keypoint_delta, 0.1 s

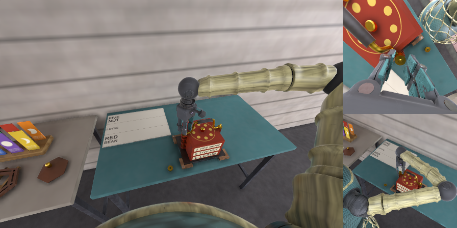R 69 493 452, 0 100 1, -69 1 -73, 31. Base. Head -10 41. Camera 694, 0 66 75, 100 0 0

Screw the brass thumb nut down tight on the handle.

R499497499483500511518501490 B500500500 E501500
